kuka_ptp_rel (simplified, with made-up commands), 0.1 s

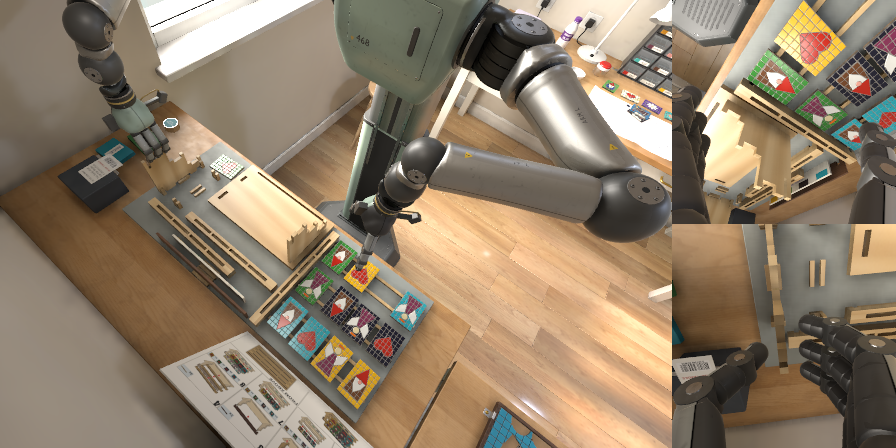R joints 107 56 -124 89 -67 13 34, 544 -400 1041, 0 8 -100, 2 100 8, 26, tips 0 -23 145, 23 21 147, 0 21 147, -23 21 147. L joints 91 54 -102 134 -71 -11 21, 394 178 1042, 10 -16 -98, 83 55 -1, 126, tips 0 76 145, 23 -74 147, 0 -74 147, -23 -74 147. Torso joints 881. Base. Camera 776 296 1742, -45 -23 -86, -60 79 11

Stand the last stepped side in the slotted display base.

R: PTP_REL {A1 -1.60, A2 -0.26, A3 -0.02, A4 -0.62, A5 1.33, A6 -0.55, A7 -0.15}
R: GRIP(20.9)
R: SET_thumb({thumb_x 0.0, thumb_y 2.8, thumb_z -0.4})
R: SET_index({index_x 0.0, index_y -2.5, index_z 0.0})
R: SET_middle({middle_x 0.0, middle_y -2.6, middle_z 0.0})
R: SET_ring({ring_x 0.0, ring_y -2.6, ring_z 0.0})
